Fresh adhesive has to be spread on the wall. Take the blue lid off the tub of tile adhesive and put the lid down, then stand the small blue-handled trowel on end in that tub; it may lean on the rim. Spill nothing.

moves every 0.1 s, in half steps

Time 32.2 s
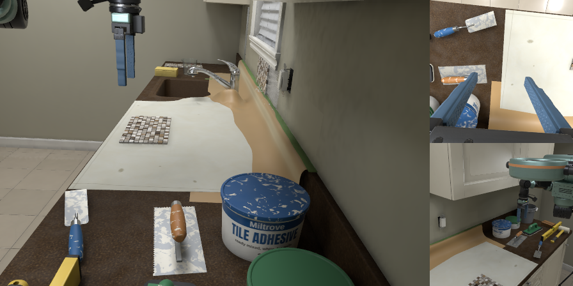C521 R452543450500600500498500600080e414492387

R500500500500500500465
R511512491508510494500
R528528478518524483500
R539538469524532476500
R541540468527534473500
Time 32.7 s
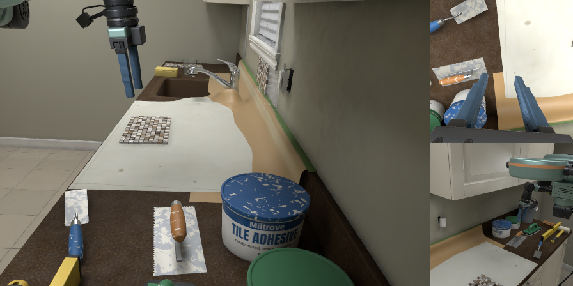C521 R459549445514598513515485598045e404501382

R542540466527534473500
R543538468526534474500
R542538466526534474500
R543538463526534474500e419578511
R543536463526534474500
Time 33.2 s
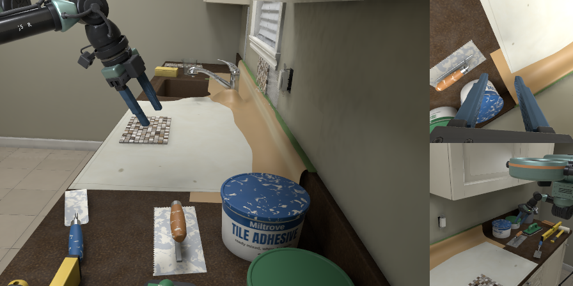C521 R471560436544586527538455581045e382523381

R543536463526534474500
R543536463526534474500
R541536462526534474500
R540534460526534474500
R540534460526536474500
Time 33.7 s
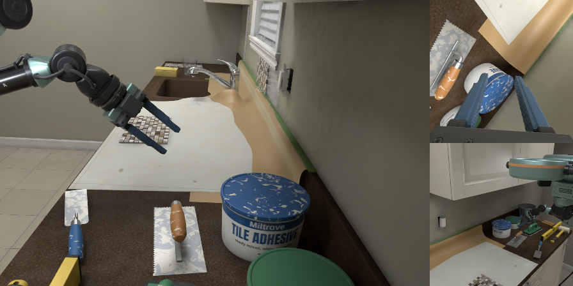C521 R482570425572564527545427552045e366546393

R540536460526536474500
R540536458526534474500e477562567
R539534456526534474500e486556565
R538534457526534474500
R538536457527534476500
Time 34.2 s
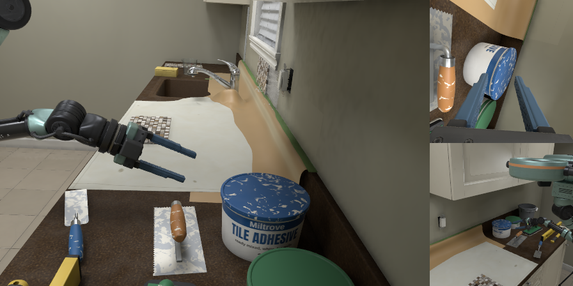C521 R493580414591538513536408516045e360564412

R536536456527534476500
R526526469519526482500
R510510487507512492500
R500502497
hold
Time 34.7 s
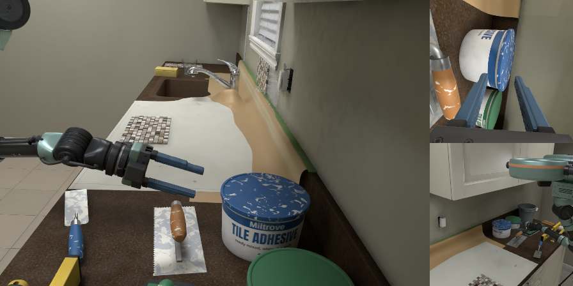C521 R498584408596527503527404501045e363571422

R500500500500500500479
R520508499
R547520498
R560520501
R555514502
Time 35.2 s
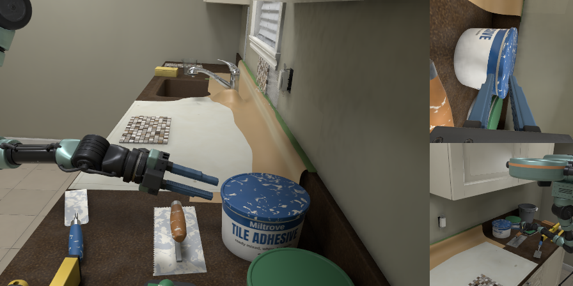C521 R506587408596527503527404501024e371573422

R537502501
R518488501
R506484498
hold
hold
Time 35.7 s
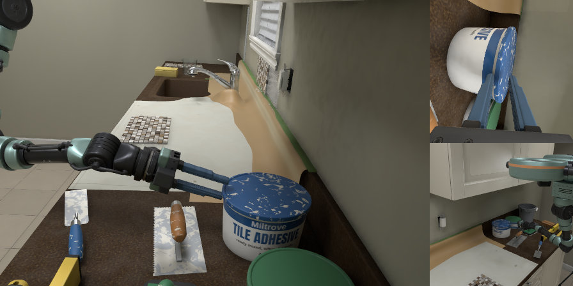C521 R511586408596528503528404501025e377574423

hold
R503494500
R506494501
R508498501
R513498500
R514498502
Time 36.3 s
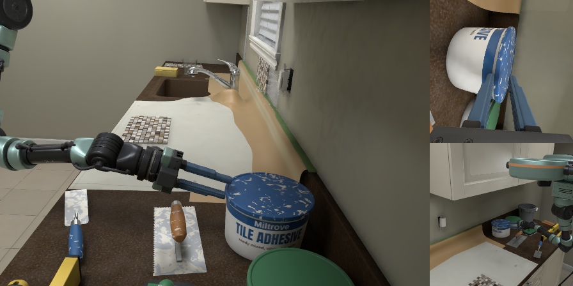C521 R513586408596528503528404501025e379574423

R511498501
R510496500
R510496500
R511498501
R513498500
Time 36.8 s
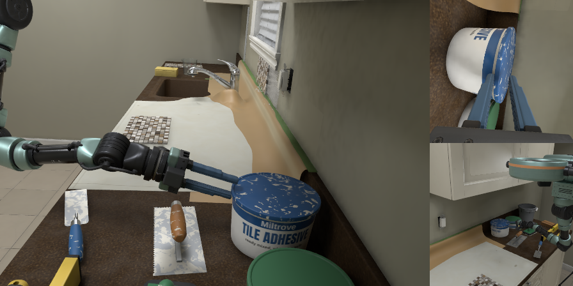C521 R516586408596528503528404501025e382574423

R511498501
R510496500
R510496500
R510498500
R511498501
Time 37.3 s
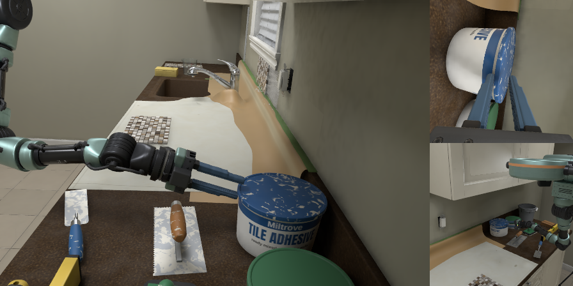C521 R519586409596528503528404501025e385574422

R511498501
R510498500
R510498500
R513496500
R516496500
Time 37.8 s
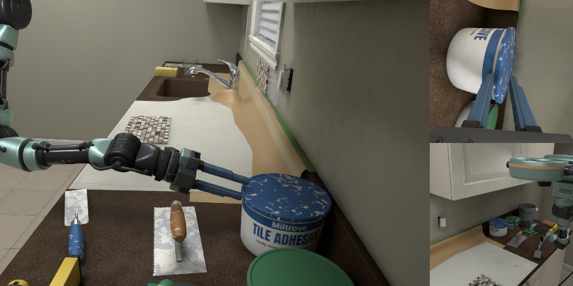C521 R521586408596529503529404501026e387573421

R500500500
R501498502500500497500
R501498502
hold
hold
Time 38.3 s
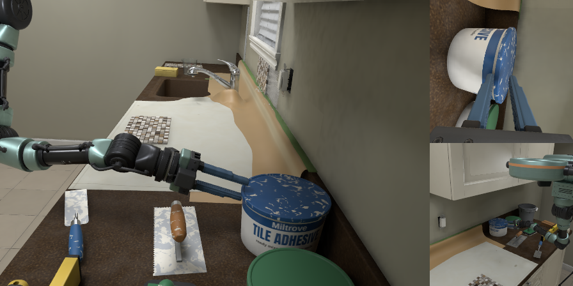C521 R521586408596529503529404501025e387573421

hold
R510490503500492497500
R518486503503486498500
R520486499516492498500
R520492497528498500500
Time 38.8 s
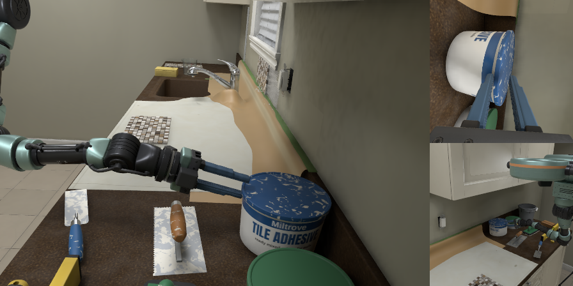C521 R522585409595529510529404501026e387569414

R519496498522500498500
hold
hold
R514502502492506493500
R510506503484510492500
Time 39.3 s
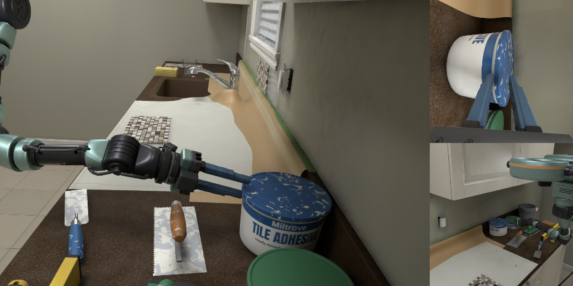C521 R522585408595529514531405490026e387569413

R507508505482512494500
R502508503482510494474
R502504503488506494500
hold
R507496499
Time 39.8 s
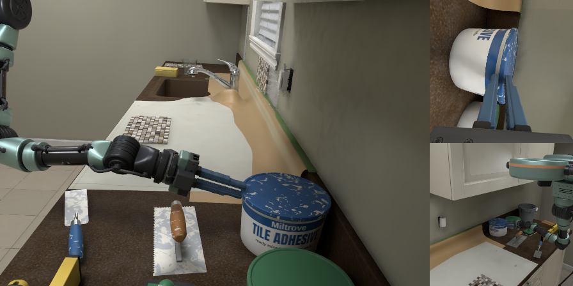C521 R521587409596528503528404501010e386574422

R506498498
R497498500e495498497
R487498500
R479502499
R476500499
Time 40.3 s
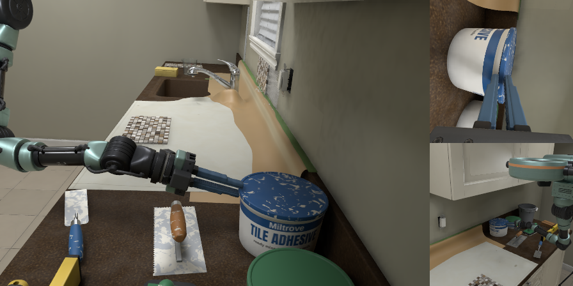C521 R519587409597526503526403501010e383574422

R486482498502500499500
R498464501502500493500
R503454500501500492500
R500448500500500490500
R498442501500500487500
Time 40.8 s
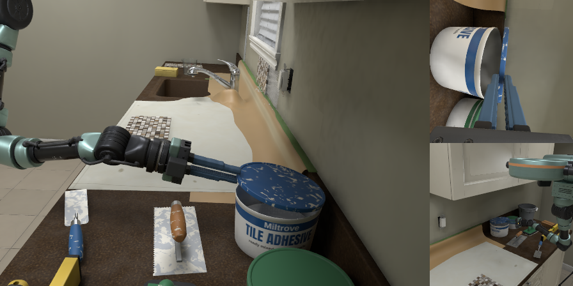C521 R518578408598522503522402500009e382574422

R499446498500500487500
R500468500
hold
R500498500
hold
hold
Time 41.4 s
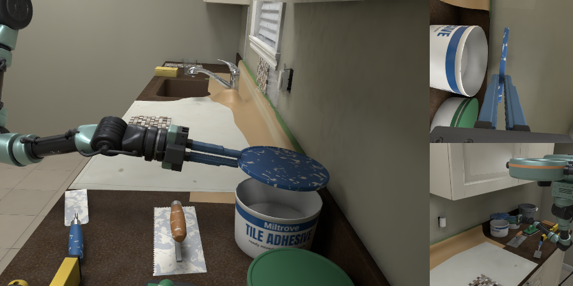C521 R517569409599515503515401501009e382574422

Re505508516
Re513516536
R501500502e519518546
Re520518548
Re521514545
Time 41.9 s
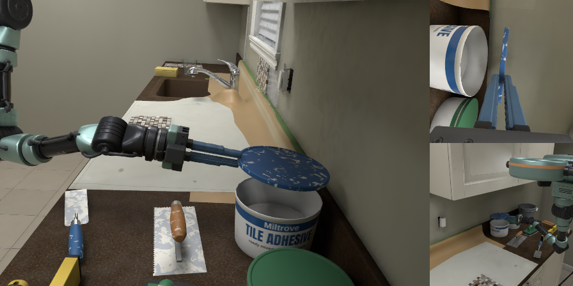C521 R517569409599515503515401501009e385577431

Re518510539
Re516508533
R497502505e513508536
R477502536500492500500e508512571
R455502569500484500500
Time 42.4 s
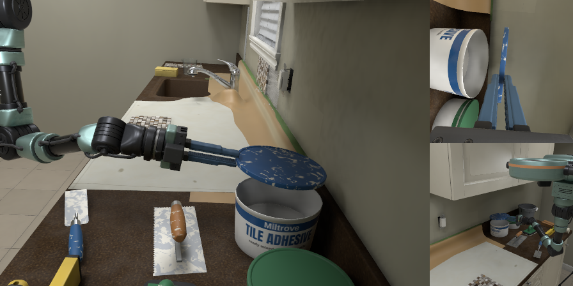C521 R515570412599515506515401501009e389580444

R447502584500482500500
R446502586500480500500
R446502586500478500500
R446502586500478500500
R445504585500480500500
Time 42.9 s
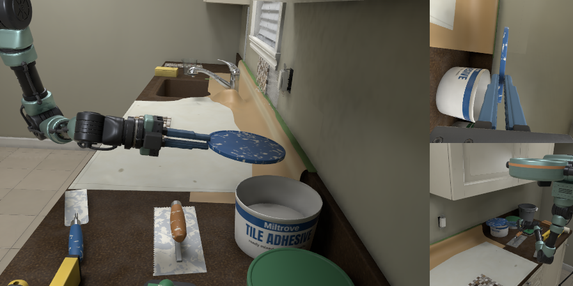C521 R500571435596515524515401504009e391578476

R446508586498480501500
R449518584498478501500e482476561
R451528580498480501500
R453536579500482503500
R456542579500480503500
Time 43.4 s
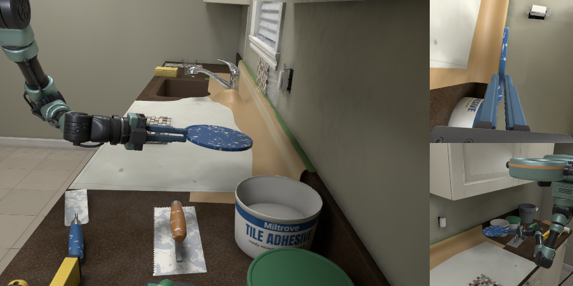C521 R486577458590517540515401507009e384570493

R456546576500480503500e472476535
R458548572500482503500e473476534
R465552559497486505500e475482523
R474558544495490507500e480490511
R486564524495494509500e490498500
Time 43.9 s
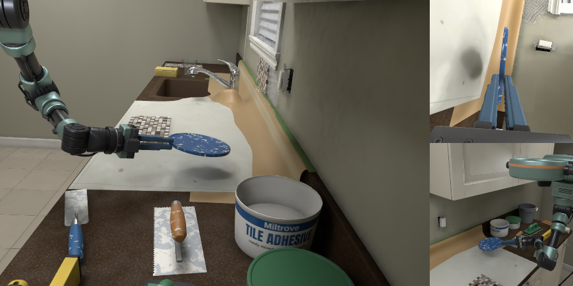C521 R475591475583521552518402512009e377565500

R493566508493498511500e498504494
R497560500493500511500e501506492
R496554498493500511500e501506492
R496548498495500509500e501506492
R496544498495500509500e502504493
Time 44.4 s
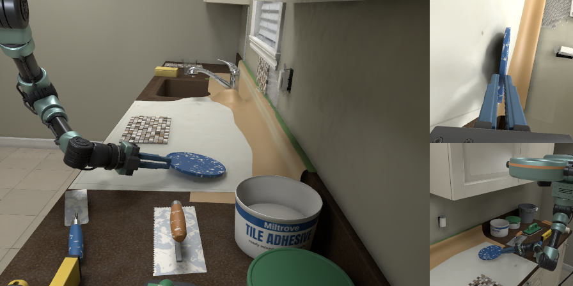C521 R474607476580531552526405517009e377566499

R499526498
hold
R500502500
hold
R500500500500500503500
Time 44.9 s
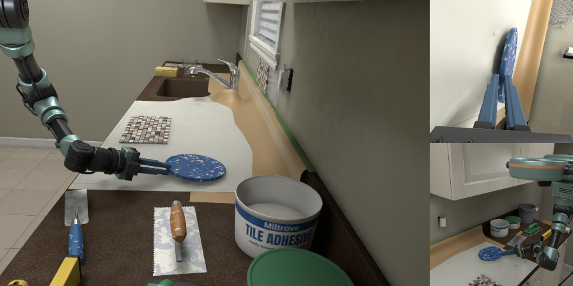C521 R473610476579534551528406518009e377567498

R500500500498500501510
R500500500500500500507
R499496498500500500540
R483482488500500500540
R464466477500500500539
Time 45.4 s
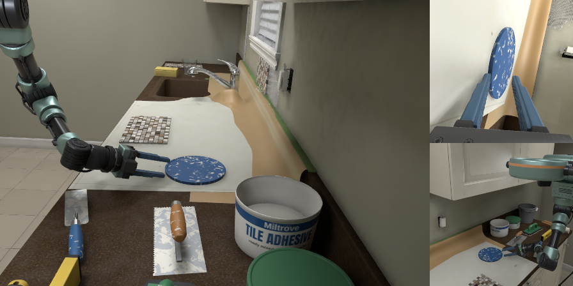C521 R471608474579534551528406519043e376566498

R459444474
R466426473500500503500e493494508
R472424461497500512500e505506493
R475430443493500521500e513524469
R476442425490500529500e523548430
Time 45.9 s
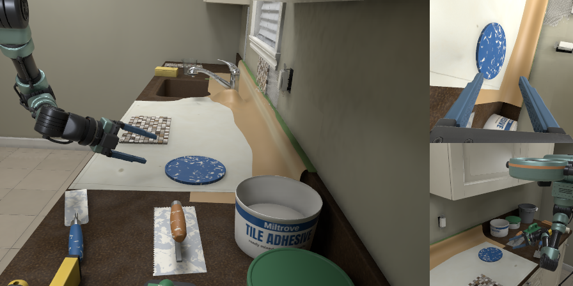C521 R462589462575545549539411522061e376567497

R476456412489502537500e521564389
R482474430491502530500e516550395
R489488458494500518500
R492498471497500512500
R493500472499502511500
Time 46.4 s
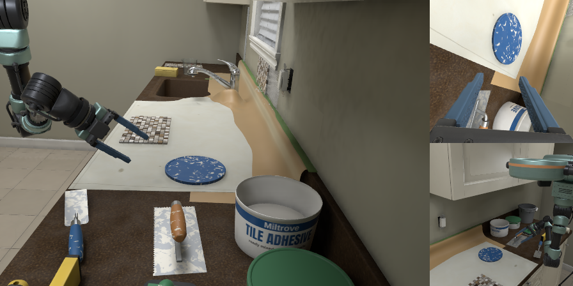C521 R458584447563564545558423527061e380578475

R493500472496502511500
R492500473496500511500e501510453
R492500473497500512500e487510439
R493498475496500511500e484506438
R494500479496500508500e488504453
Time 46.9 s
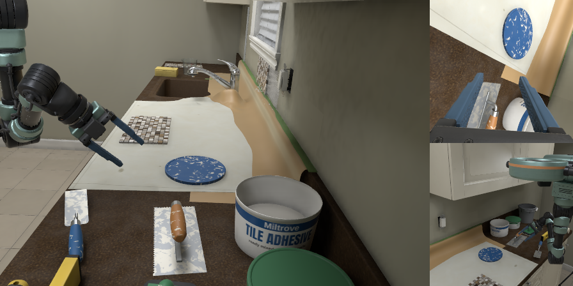C521 R456583440556572542566431530061e379581461

R493504482498500507500e491502463
R498504484498500507500e494500467
R498504484498500507500e492498468
R495506484498500507500e491498469
R495502484498500507500e493498469
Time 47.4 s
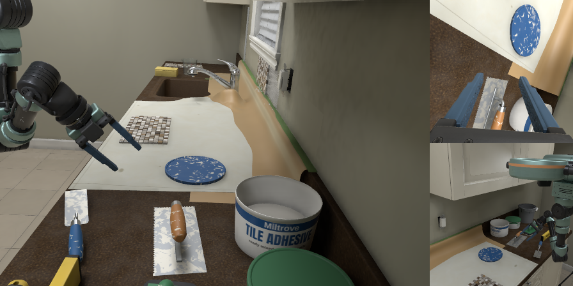C521 R454585435551576540571436531061e377581451

R496502485498502507500e492498468
R494506487498502507500e487496467
R493506485498500507500e485494466
R496502483498500507500e491492463
R498502481498500507500e497494467
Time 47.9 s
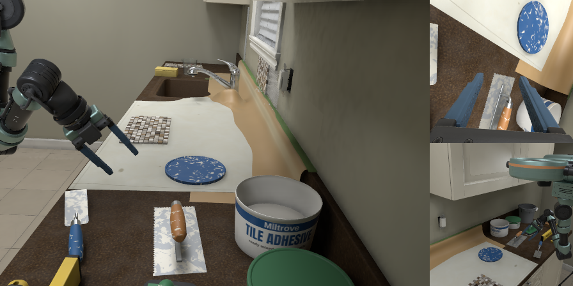C521 R453586431546580538575442532061e375580442

R496502483498500507500e499496473
R496502483497500505500e498496476
R492508471494500512500e493488457
R487512454493502521500e488476428
R483512444493502523500e489470416
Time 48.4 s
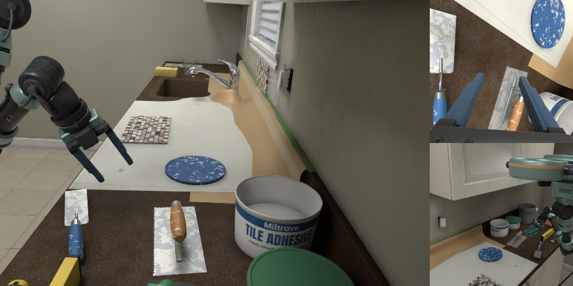C521 R451588422535587534582454533061e374576430

R483512440492502525500e493466421
R477516423489502532500e492448404
R471522403486502540500e489416378
R468522390485502545500e494394374
R465520389485502545500e513394398
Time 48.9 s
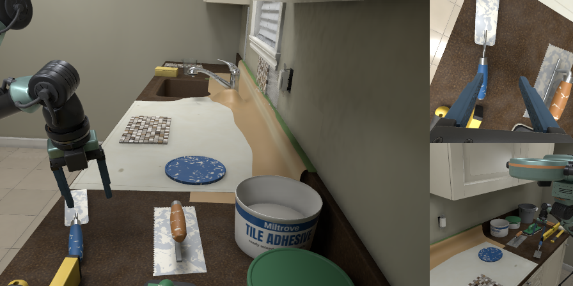C521 R444592400506597525592486536061e372557400

R477512426488502530500e516434443
R492504473
R498500497
hold
R500502500
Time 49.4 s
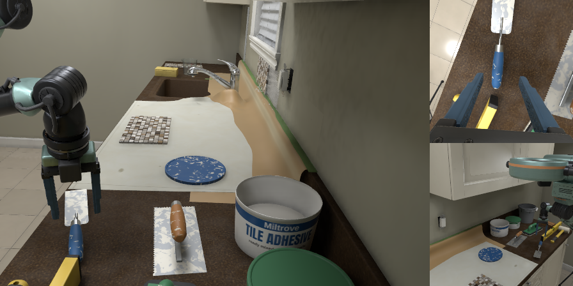C521 R441594390493598520594500535061e374549393

R495526504
R489556509
R486570511500502500500
R487570513
R490560510
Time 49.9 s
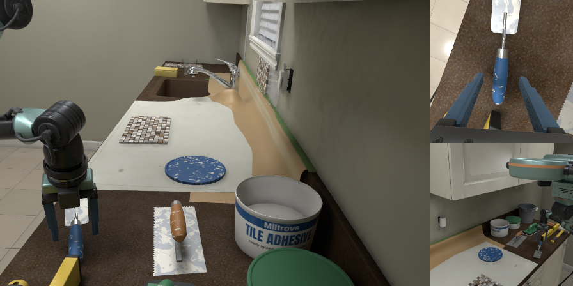C521 R439608392493598520594500534061e370555398

R495548509
R497528505
R500510503
hold
R500500500500500500460
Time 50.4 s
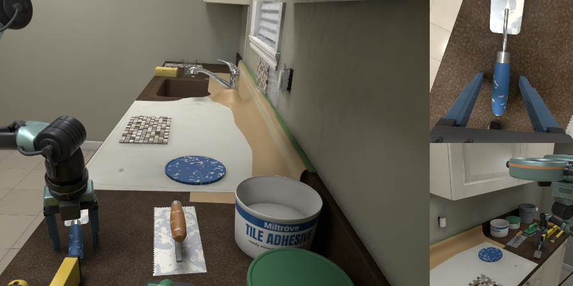C521 R438615394493598520594500534060e369557401

R500500500500500500460
R500498500500500500460
R500498500500500500461
hold
hold
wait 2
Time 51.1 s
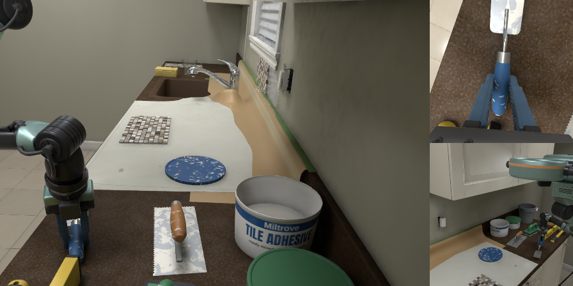C521 R438614394493598520594500534024e369557401

R504462499499498498500
R512422498496496495500e502468470
R527408502493494491500e503454459
R541412503488490484500e511460466
R559414504483484478500
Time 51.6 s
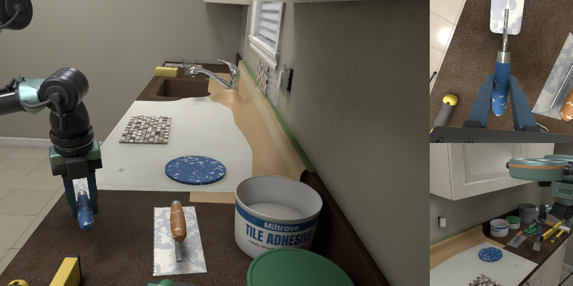C521 R445594394502599511591494541024e370549394

R571416505480482475500e530482483
R575416504480482472500e536486487
R575416504479480471500
R575414504476480470500
R575414504476480470500
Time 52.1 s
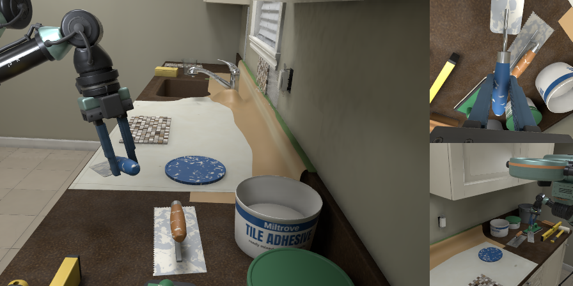C521 R466570395528596493578482560024e380542389

R576414506479480471500e544484491
R576414506479480471500e552502502
R577418507476480470500e551500503
R582422509476480470500e551502506
R589432509477480467500e552514517
